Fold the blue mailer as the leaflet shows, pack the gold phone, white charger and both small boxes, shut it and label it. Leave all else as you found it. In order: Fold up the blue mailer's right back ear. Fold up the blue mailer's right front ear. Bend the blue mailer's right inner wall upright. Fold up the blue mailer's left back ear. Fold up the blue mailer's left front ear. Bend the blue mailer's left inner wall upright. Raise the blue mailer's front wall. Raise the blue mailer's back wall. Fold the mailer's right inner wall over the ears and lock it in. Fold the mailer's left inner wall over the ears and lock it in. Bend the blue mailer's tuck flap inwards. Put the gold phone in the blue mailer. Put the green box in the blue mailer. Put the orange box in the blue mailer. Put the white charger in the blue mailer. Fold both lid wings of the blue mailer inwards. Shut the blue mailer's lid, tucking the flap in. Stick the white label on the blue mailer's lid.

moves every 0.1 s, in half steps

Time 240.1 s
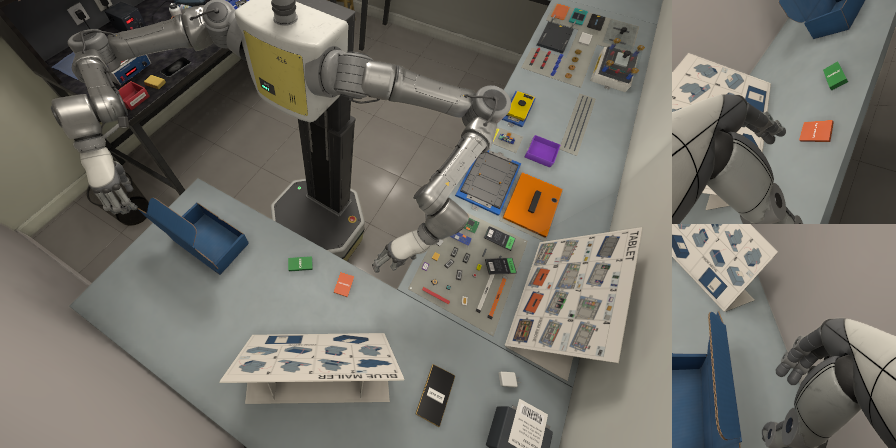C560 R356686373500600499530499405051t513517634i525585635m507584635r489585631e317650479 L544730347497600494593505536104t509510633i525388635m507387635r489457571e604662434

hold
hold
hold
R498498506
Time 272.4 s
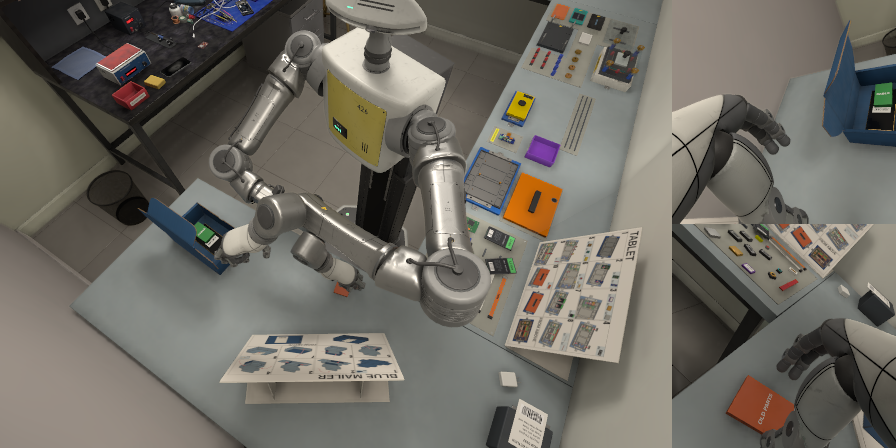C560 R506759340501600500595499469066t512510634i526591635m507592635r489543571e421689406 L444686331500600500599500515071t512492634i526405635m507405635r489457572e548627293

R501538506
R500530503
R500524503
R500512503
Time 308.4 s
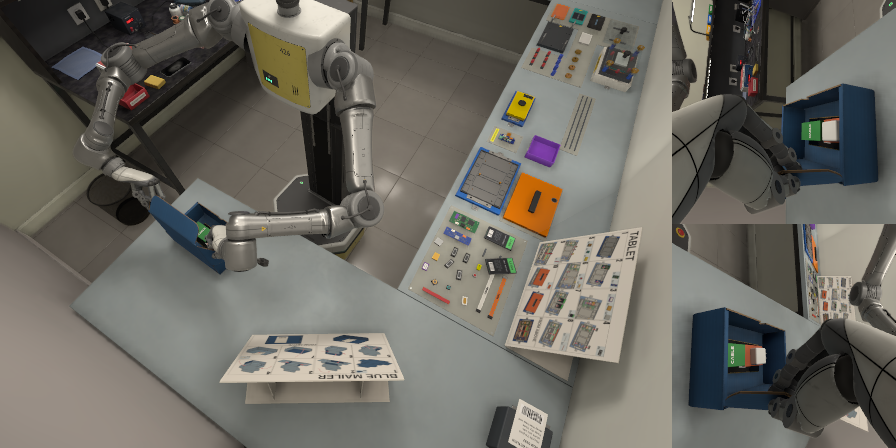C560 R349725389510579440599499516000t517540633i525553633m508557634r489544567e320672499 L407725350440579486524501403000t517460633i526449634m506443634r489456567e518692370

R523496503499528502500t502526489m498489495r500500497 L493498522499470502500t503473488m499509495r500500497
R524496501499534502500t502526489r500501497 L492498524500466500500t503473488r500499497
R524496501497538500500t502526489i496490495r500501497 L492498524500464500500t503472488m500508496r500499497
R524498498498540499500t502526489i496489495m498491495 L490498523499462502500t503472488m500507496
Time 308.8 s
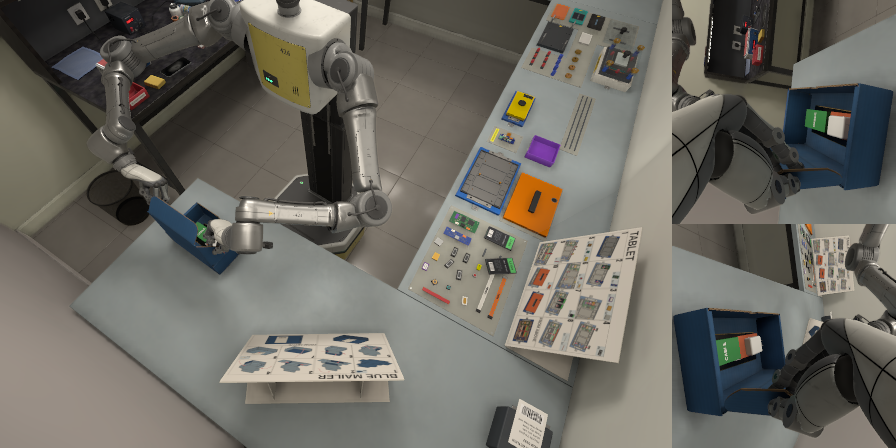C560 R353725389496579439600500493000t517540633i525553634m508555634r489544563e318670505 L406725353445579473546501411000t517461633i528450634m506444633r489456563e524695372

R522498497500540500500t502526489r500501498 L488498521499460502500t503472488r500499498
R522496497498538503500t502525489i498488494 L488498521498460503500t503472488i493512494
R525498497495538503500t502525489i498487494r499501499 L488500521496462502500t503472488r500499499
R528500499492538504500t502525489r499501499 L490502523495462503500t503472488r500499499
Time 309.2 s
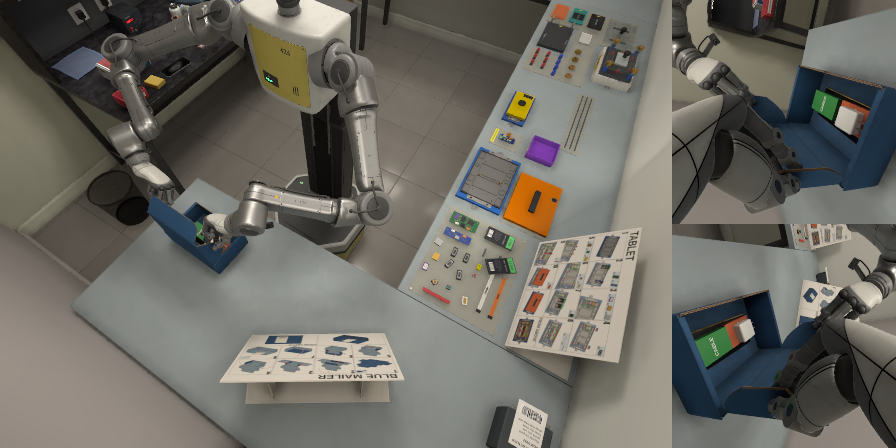C560 R356725389479579442594501466000t517541633i524554634m507555634r489545561e318672508 L404725356455579458568500427000t517461633i526449634m506444634r489454561e525702377

R527502501489538504500t502525489m498492496 L489502524492462507500t503472488i494514493
R526504503488536506500t501525489m498493496 L492504524490466510500t503473488
R523506503484532508500t501525489m499493496 L496506525487470510500t503473488
R523508506481528511500t501525489i497487493 L499508524485474513500t503472488m500506497
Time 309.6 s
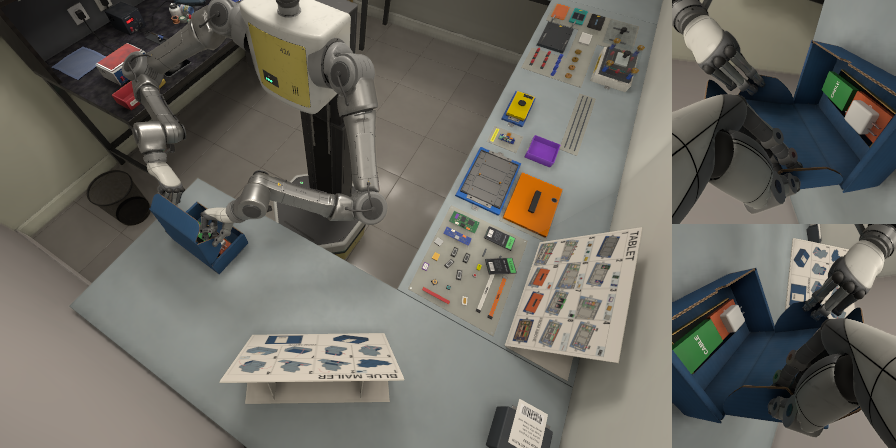C560 R360726389462574444583500444000t517540633i525554634m506554634r488546560e325691510 L403726360462574444584501445000t517461633i527449634m506444633r489454560e523714386

R523510510479524511500t501525489 L500512526482476514500t503472488
R522514514477516513500t501526488m500494496 L506514525479484514500t503472488i494515492
R519518518476510514500t501526489i494489495 L509518525478490516500t503472488
R516520518476504517500t501527489i494489495 L513520523475496516500t503472488
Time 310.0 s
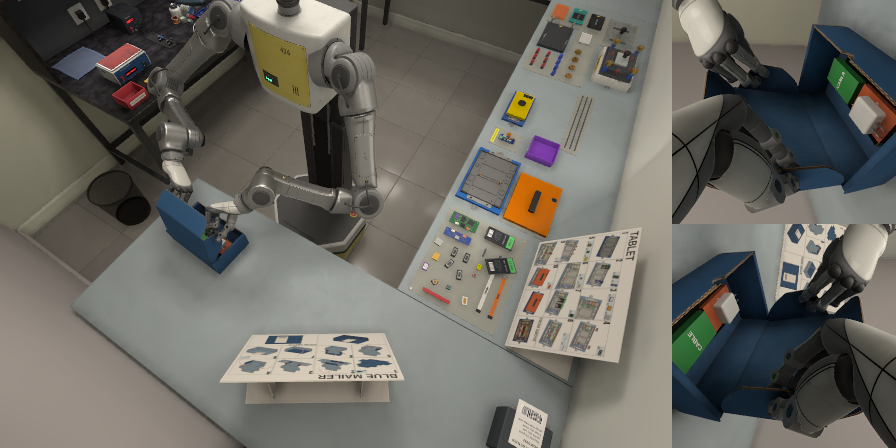C560 R363728391450562439575496435000t517540633i526553633m507554634r488546560e336709516 L404728364463562431590504456000t517460633i523448634m506445633r489454560e524726400

R515524520475500519500t501526489i495488494 L514522521475500516500t503473488i497516492m500505497
R514526521474496520500t501525489i498485493 L515524520472504516500t502473488
R511528521476496522500t501525489 L515528520472504516500t502473488
R510528520477498520500t501525489i501485492m499494497 L514530518470504515500t502473488m500504498
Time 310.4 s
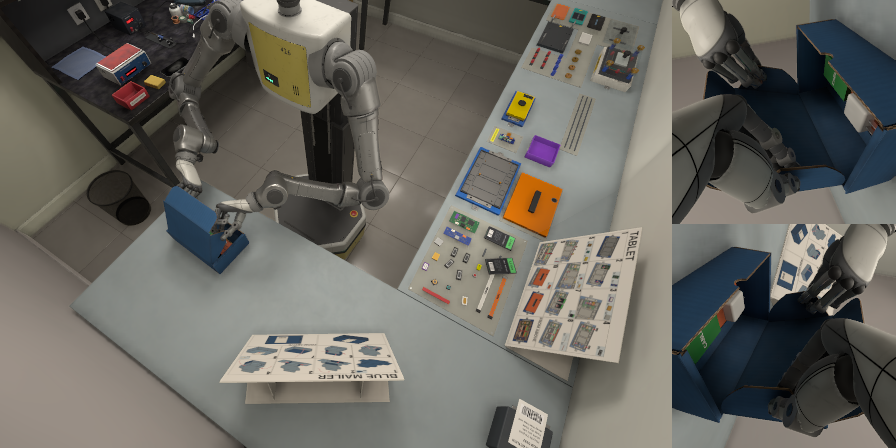C560 R366732395445544429577495437000t517540633i518554634m507554633r488546560e347721527 L407732367456544422588506454000t517460633i525448634m506445633r489454560e530733414

R508528519475498519500t500525489i502485492 L512530517472504513500t502473488i495516491
R508530516475498519500t500525489 L510530516475504513500t502473488
R506530515478498518500t500525489i499485493 L510530513475502513500t502473488
R506528512482498516500t500526488i495489494 L509526512476502512500t502473488
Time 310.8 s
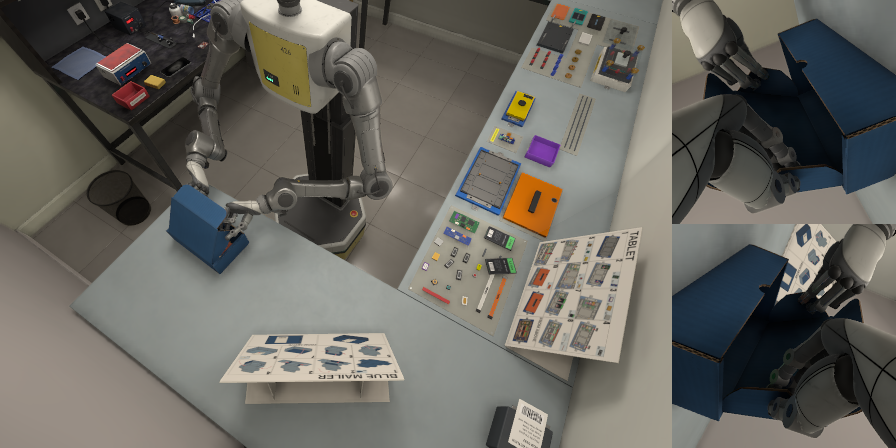C560 R367736398442527423579494439000t517539633i528552633m506554634r488546560e363731536 L408736370451528417587506451000t517460633i526448634m507445633r489454560e534738428

R505526509483498515500t500527488i494490495 L507524511480502510500t502473488i494517491
R503520505487498513500t500526488i495489494m500495497 L505518507485502506500t502473488m500503498
R502516504491500508500t500526489i496487494 L503514505489500504500t502473488
Rt499525489i497486493 L500506503493500502500t502473488
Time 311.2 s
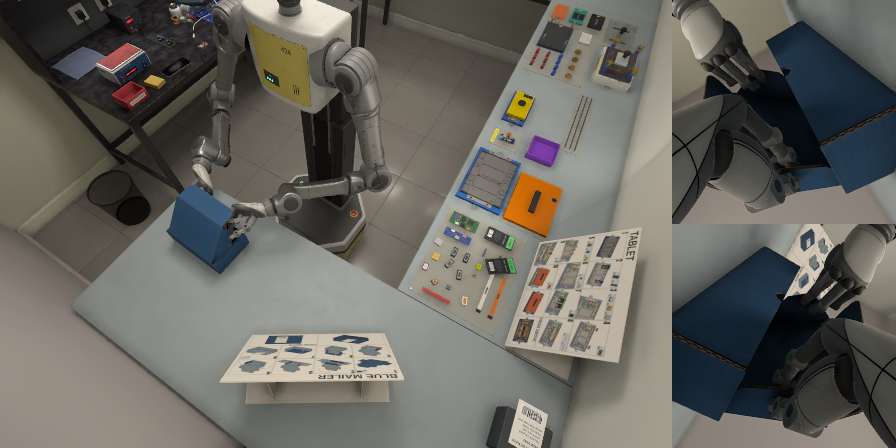C560 R368739399442513420580495441000t517540633i526553634m507554634r488546560e376737540 L410740371449513415586505449000t517460633i526448634m507445633r489454560e534741437

Rt499525489m499495498 L499504502t502473488m499503499
Rt500526488i493489494m499496498 Lt502473488
Rt500527488 Lt502473488
Rt500527488 Lt502473488
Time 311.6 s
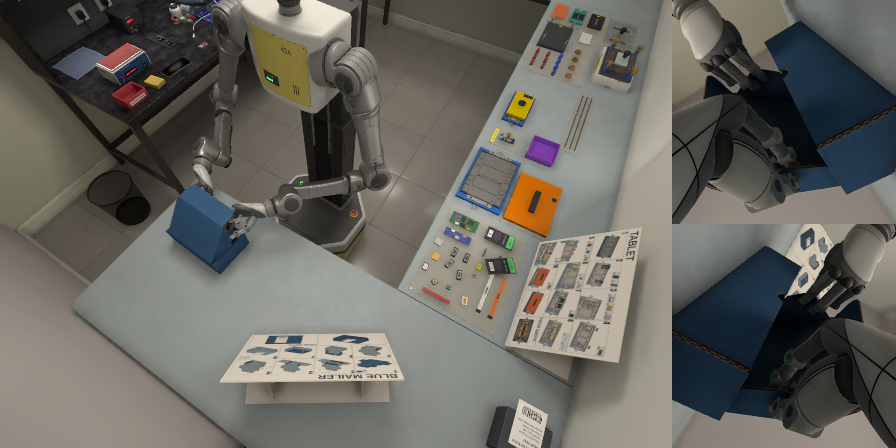C560 R368740400441512420580494441000t517540633i527553633m506554634r488546560e377738540 L410740372449512415586505449000t517460633i526448634m506445634r489454560e534741438

Rt500526489i495487493 Lt501473488i494518491
Rt500526489i495486493 Lt501473488
Rt500526489m500496498 Lt501483494i496511495m500502499
Rt500526489 Lt500497499i500502499m500501500
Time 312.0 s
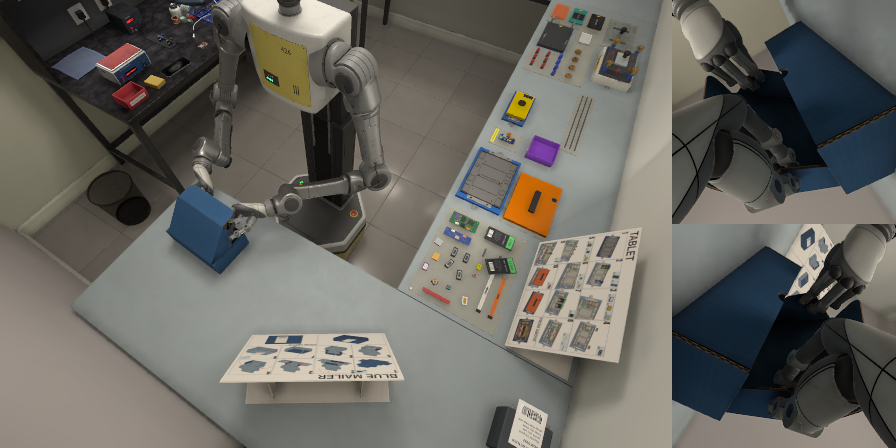C560 R368740400441512420580494441000t517540633i522554634m506555634r488546560e377738540 L410740372449512415586505449000t517460633i525448635m506445634r489454560e534741438

Rt499525489i499484492 Lt500501500i501500500m500499500
Rt499525489 Li501499500
Rt499525489 Lm500498500
Rt499525489 Lt500500499i500498499m500498500
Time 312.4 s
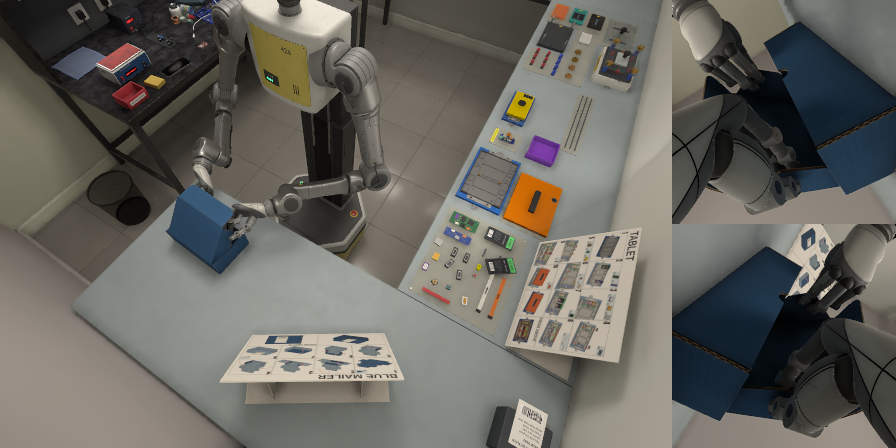C560 R368740399441512420580495440000t517540633i523554634m507555634r488546560e377738540 L410740372449512415586505449002t516463634i526446635m506444634r489454560e534741438

Rt499525489 Lt500502499i500496499m500496500
Rt498525489m499496499 Lt499507500i501487501m500490501r500502504
Rt498525489 Lt498511500i501485501m500487501r500501506
Rt498525489 Lt498512500i500484501m501486501r500501506
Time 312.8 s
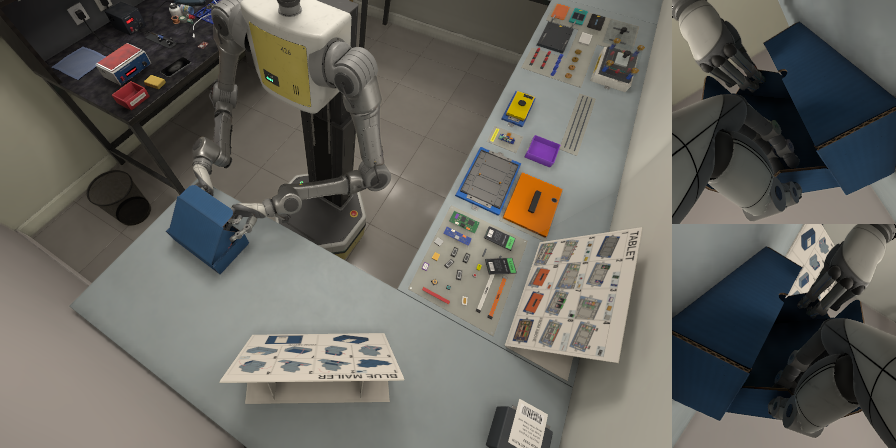C560 R368740399441512420580495440000t517540633i523554634m506555634r488546560e377738540 L410740372449512415586505449019t515470633i526435635m506434634r489455564e534741438

Rt498525489m500496498 Lt498511501i499486501m501487501r500501506
Rt498525489 Lt498510501i499487501m500488501r500501505
Rt497525489 Lt498510500i500488500m500489500r500501504
Rt497525489 Lt498510500i500489500m500489500
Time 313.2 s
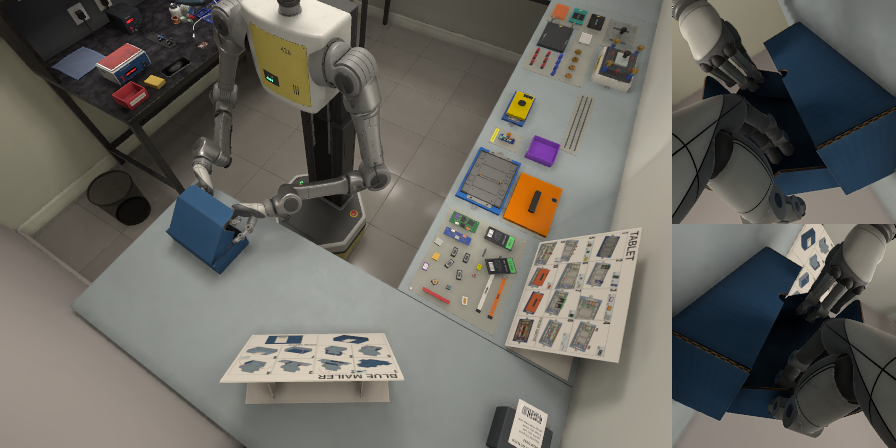C560 R368740399441512420580495440000t517540633i523554634m507555634r488546560e377738540 L410740372449512415586505449049t513483634i526418636m507418635r489456570e534741438

Rt497525489 Lt498510500i500489500m500489500
Rt497525489 Lt498511500i500489500m500489500
Rt497525489i498484491 Lt498511500i500489500m500489500
Rt496525489 Lm500492500
